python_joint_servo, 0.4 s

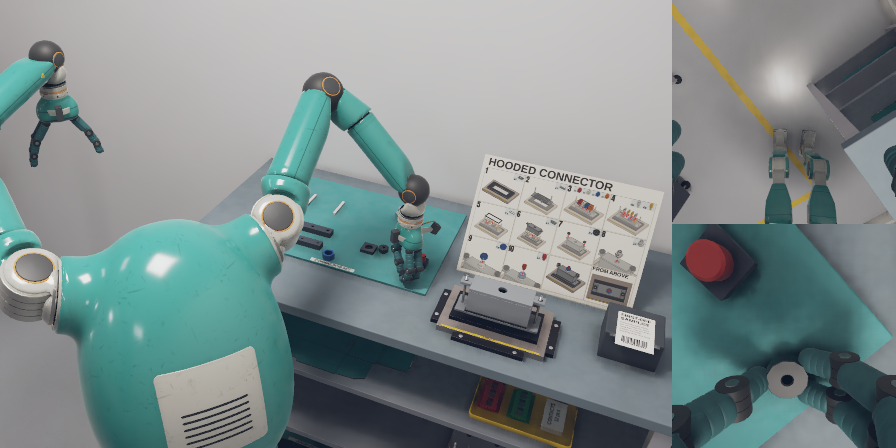R joints 147 64 107 122 68 47 -140, 87 -581 27, 0 1 -100, -100 6 0, 17, tips 0 -17 144, 12 17 146, -12 15 146. L joints 129 45 -75 64 -72 108 -40, 552 98 273, 0 0 -100, 0 -100 0, 126, tips 0 75 145, 12 -74 147, -12 -74 147. Torso joints 435. Base. Camera -999 208 1031, 73 -40 -55, -46 -89 4
right.servo_j([2.559, 1.113, 1.860, 2.133, 1.183, 0.821, -2.439])
right.gripper.move(0.017)
right.move_thumb(0.000, -0.017, 0.144)
right.move_index(0.012, 0.017, 0.146)
right.move_middle(-0.012, 0.015, 0.146)
left.servo_j([2.250, 0.789, -1.306, 1.114, -1.248, 1.881, -0.691])
left.gripper.move(0.126)
left.move_thumb(0.000, 0.075, 0.145)
left.move_index(0.012, -0.074, 0.147)
left.move_middle(-0.012, -0.074, 0.147)
torso.move(0.435)
base.move(0.000, 0.000, 0.000)

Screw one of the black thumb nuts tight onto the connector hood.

right.servo_j([2.561, 1.102, 1.846, 2.135, 1.173, 0.836, -2.432])
right.gripper.move(0.002)
right.move_thumb(0.000, 0.004, 0.135)
right.move_index(0.012, 0.000, 0.139)
right.move_middle(-0.012, -0.001, 0.139)
